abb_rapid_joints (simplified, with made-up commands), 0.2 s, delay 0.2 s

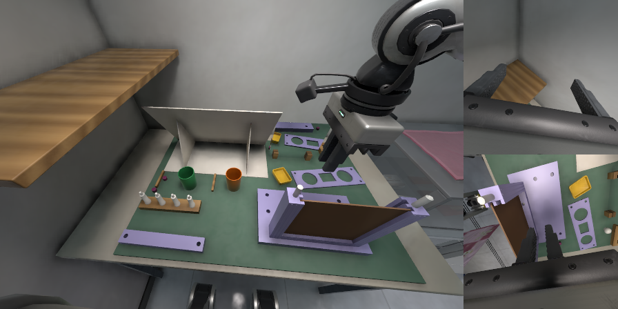R joints 128 48 -113 123 -65 83 -21, 342 -170 276, -2 0 -100, 100 -1 -2, 16. L joints 151 5 -112 37 -97 94 -131, 533 209 742, 73 50 -45, 57 -82 0, 110. Torso joints 416. Base. Head 5 46. Camera 120 6 510, 69 6 -72, 8 -100 0
T_ROB_R: MoveAbsJ [127.6,47.7,-112.7,123.1,-65.2,83.0,-20.7], v10, fine, tool0;
T_ROB_R: g_MoveTo 16.4;
T_ROB_L: MoveAbsJ [150.6,4.9,-112.4,37.2,-96.6,94.4,-131.1], v10, fine, tool0;
T_ROB_L: g_MoveTo 110.0;
Set_torso [416.1];
Set_base [0.0,0.0,0.0];
Set_head [4.6,46.1];

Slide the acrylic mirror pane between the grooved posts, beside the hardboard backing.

T_ROB_R: MoveAbsJ [119.6,42.0,-114.3,102.5,-69.4,82.7,-35.1], v500, fine, tool0;
T_ROB_R: g_MoveTo 32.4;
T_ROB_L: MoveAbsJ [150.6,4.8,-112.4,37.1,-96.6,94.4,-131.1], v10, fine, tool0;
